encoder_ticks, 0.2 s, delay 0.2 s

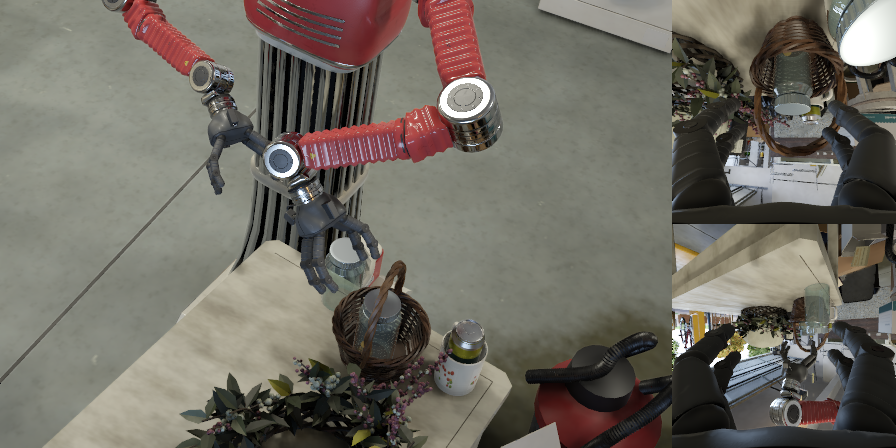R joints 21 39 -74 121 -7 -28 -50, 345 54 914, 49 77 -40, -84 54 1, 109, tips 19 -63 147, 18 63 147, -18 62 147, -18 -63 147. L joints 81 44 -108 105 51 -106 57, 475 372 967, 11 69 -71, -99 16 0, 98, tips 18 57 147, 18 -57 147, -18 -56 147, -18 57 147. Torso joints 551. Camera 1496 862 2237, -62 -32 -71, -54 84 9
2282,2487,1203,3426,1966,1731,1483,109,19,-63,147,18,63,147,-18,62,147,-18,-63,147,2968,2551,823,3244,2631,841,2696,98,18,57,147,18,-57,147,-18,-56,147,-18,57,147,551

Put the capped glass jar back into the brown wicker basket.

2282,2486,1203,3425,1966,1731,1482,110,19,-62,147,18,63,147,-18,62,147,-18,-63,147,3041,2540,779,3300,2662,834,2694,98,18,57,147,18,-56,147,-18,-57,147,-18,57,147,551
